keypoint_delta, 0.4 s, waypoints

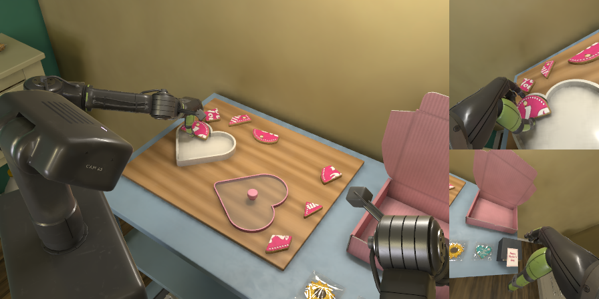R 292 614 373, 0 100 1, 88 -1 47, 96, tips 15 -12 123, 21 106 124, 4 106 125, -13 107 122, -28 104 102. L -99 856 1088, 12 97 20, -37 23 -90, 33, tips 15 -13 124, 15 -77 125, 6 -45 64, -10 -42 58, -22 -41 52. Base. Camera 903, -1 66 75, 100 1 0

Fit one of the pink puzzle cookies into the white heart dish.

R500500500500500500500500500 L500502500502499505498501497t500501500i500499500m500500500r500500500l501501500
